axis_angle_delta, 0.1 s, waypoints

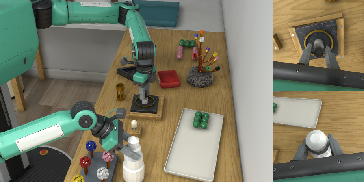R 778 -30 136, 56 43 -71, 61 -79 0, 48. L 587 306 73, 0 0 -100, -10 99 0, 33. Camera 1240 -658 924, -48 66 -58, 82 58 -1

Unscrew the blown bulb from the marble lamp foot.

right position: -0.1 0.0 0.3; rotation: 0.47 -0.88 -0.02 0.1; gripper: 3.7
left position: 0.0 0.0 -0.1; rotation: 0.01 0.00 -1.00 21.7
